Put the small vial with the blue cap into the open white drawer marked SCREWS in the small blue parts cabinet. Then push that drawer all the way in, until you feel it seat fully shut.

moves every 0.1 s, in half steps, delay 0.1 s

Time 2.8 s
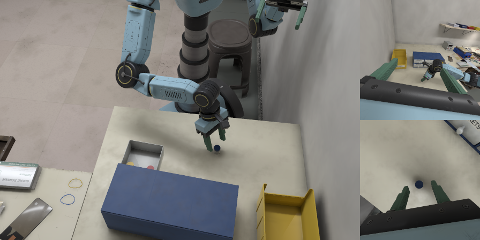C552 R534756422522595477428500430057e458717471 L571660468463526411409507540110e584716543

R506542496
R502524498
hold
R500500500
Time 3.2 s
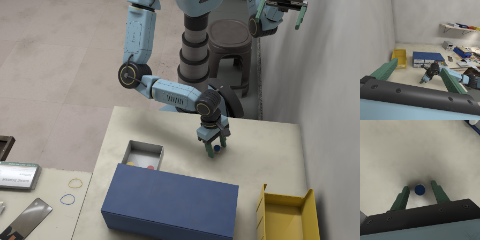C552 R535764421522595477428500430057e459719473 L571660468463526411409507540110e584716543

R500500500500500500462
hold
hold
hold
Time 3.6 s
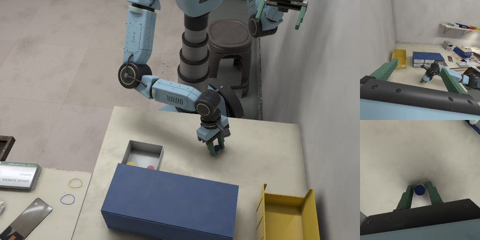C552 R535764421522595477428500430024e459719473 L571660468463526411409507540110e584716543

hold
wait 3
R494470498500506500500
R486436494500512500500e496492492
R474412491500522500500e492484484
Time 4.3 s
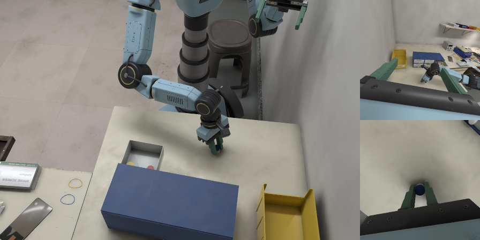C552 R535762421522595477427500432024e459719472 L571660468463526411409507540110e584716543

R464402489500530500500e477464467
R450398483500534500500e457440451
R437404480500536500500e447428451
R425416476500536500500e439426464
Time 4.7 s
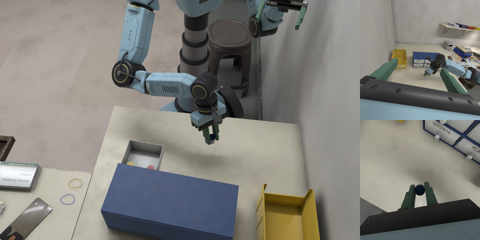C552 R525739418516595472413500450024e451707463 L571660468463526411409507540110e584716543

R413430472500536500500e435430478
R403448469500536500500
R395464469500534500500
R393480467500534500500
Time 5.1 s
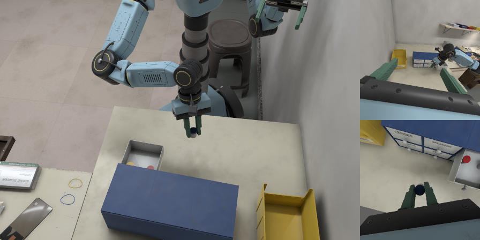C552 R509726412509594469404500472024e440697461 L571660468463526411409507540110e584716543

R391494465500536500500
R391508465500536500500
R395516467500534500500e451476527
R415522472498528502500
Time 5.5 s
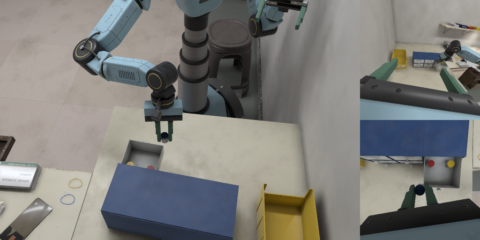C552 R486725405501595468400501498024e426689465 L571660468463526411409507540110e584716543

R440524482498520502500
R470516491
R490506496500504500500
hold
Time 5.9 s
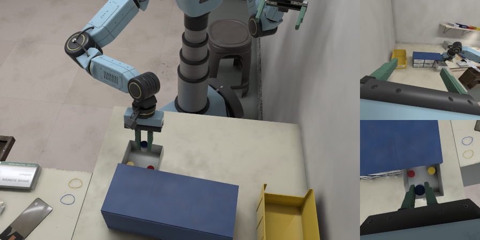C552 R472729400496594467401500513024e421687469 L571660468463526411409507540110e584716543

hold
R500522500
R500546500
R498562500
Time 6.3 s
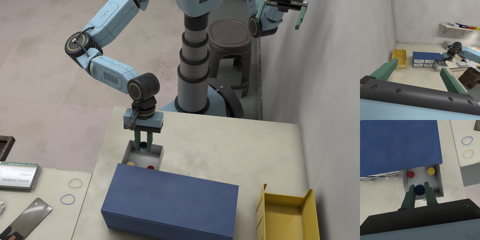C552 R472731400496594467401500514024e421688469 L571660468463526411409507540110e584716543

R498562500
R500552500
R500536500
R500520500
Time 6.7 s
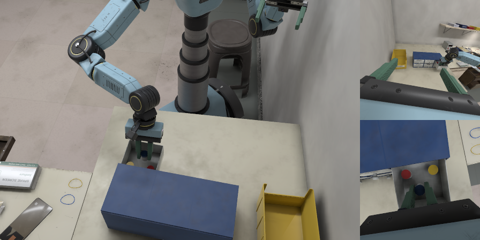C552 R472743400496594467401500514024e422693471 L571660468463526411409507540110e584716543

R500508500500500500515
hold
hold
hold
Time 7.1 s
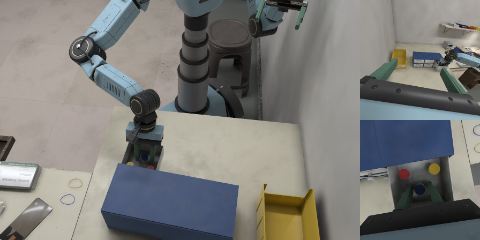C552 R472746400496594467401500514039e422694472 L571660468463526411409507540110e584716543

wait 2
R500476502
R502448508500500500496
R505428520
R507428536500500500480e480470503
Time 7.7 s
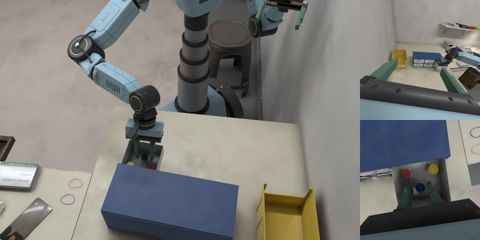C552 R472741401496594467401500514035e421691471 L571660468463526411409507540110e584716543

R510452560498500500500e474480517
R512482580496500502479e471496529
R512512584
R512532574498500500500
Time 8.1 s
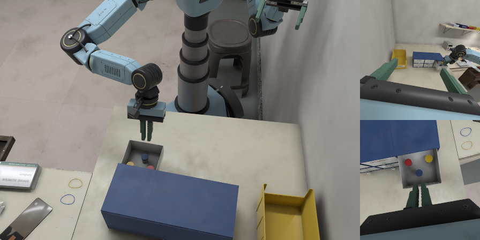C552 R474730413495594465401500514001e416687474 L571660468463526411409507540110e584716543

R507554544498500500500
R502566516496500500500
R498562492
R495548478
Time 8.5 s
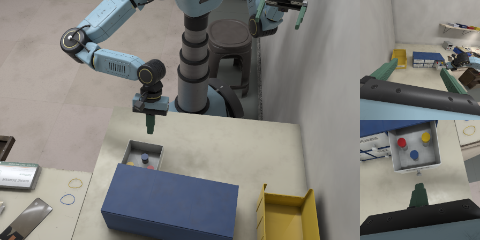C552 R475740423495593463401500514000e414693481 L571660468463526411409507540110e584716542

R493526468
R493510466
R491500458
R489498452
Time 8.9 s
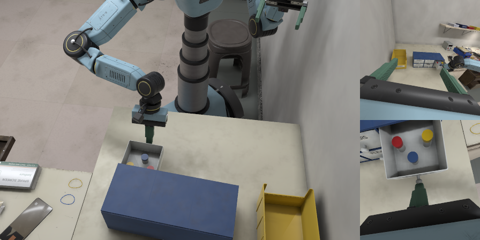C552 R474747417495593463401500514000e416695480 L571660468463526411409507540110e584716542

R489498448
R489498444
R489498444
R489500446
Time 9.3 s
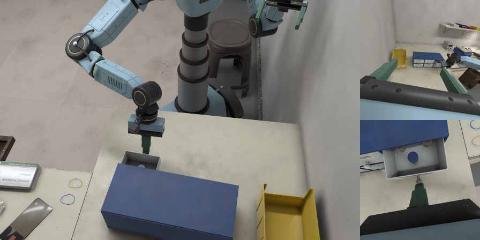C552 R472747406495593463401500514000e419694476 L571660468463526411409507540110e584716542

R489500452
R491500460
R495498476
hold
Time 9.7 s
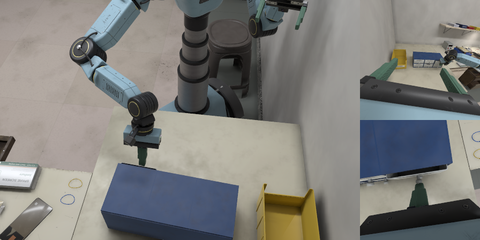C552 R470747396495593463401500513000e423695472 L571660468463526411409507540110e584716543

hold
hold
R498500498
R498500496
R498500494
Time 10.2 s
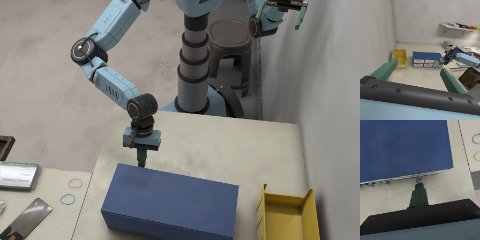C552 R469746395495593463401500513000e423695471 L571660468463526411409507540110e584716543

R500500494
R500500494
R500500500
hold
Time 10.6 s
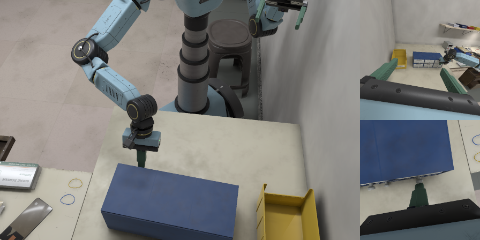C552 R469746394495593463401500513000e424695471 L571660468463526411409507540110e584716543

hold
hold
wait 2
R505496524498500500511
R511488548498500500540
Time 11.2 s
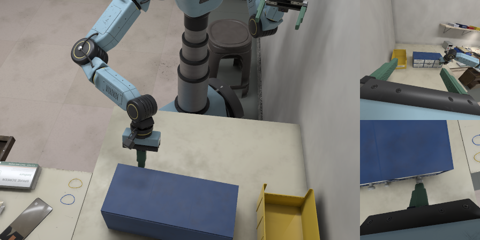C552 R469746394495593463401500514000e424695471 L571660468463526411409507540110e584716543

R514466562496500502540
R514442564494500502540
R513424556494500500540
R511418544494498500540
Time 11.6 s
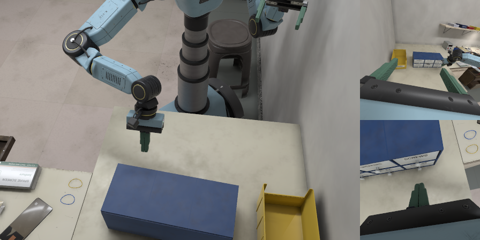C552 R472737407494591459401500513007e417691475 L571660468463526411409507540110e584716543

R507430530496498502540
R504452518498500502540
R502476508500502500540
R500492502500500500540
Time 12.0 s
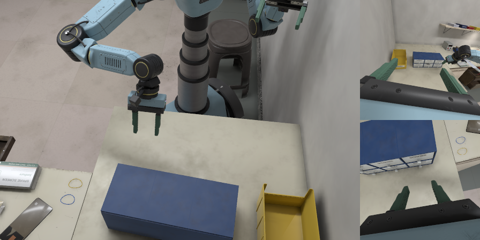C552 R473724413494590456401500513072e414685475 L571660468463526411409507540110e584716543

R498498500500500500538
hold
hold
hold
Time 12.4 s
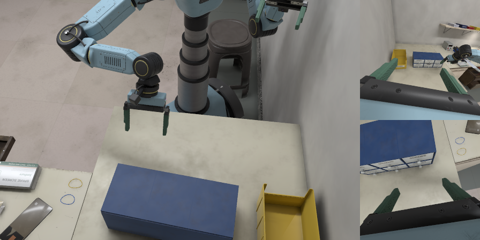C552 R473724413494590456401500513110e413685476 L571660468463526411409507540110e584716543

hold
hold
hold
hold
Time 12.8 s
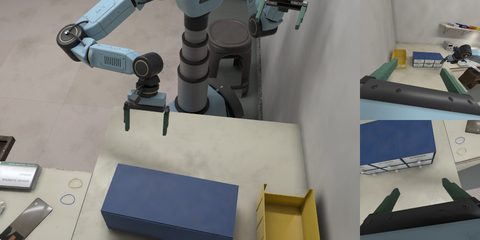C552 R473724413494590456401500513110e413685476 L571660468463526411409507540110e584716543

hold
hold
hold
hold
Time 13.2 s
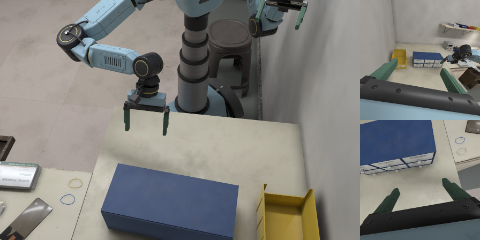C552 R473724413494590456401500513110e413685476 L571660468463526411409507540110e584716543

done
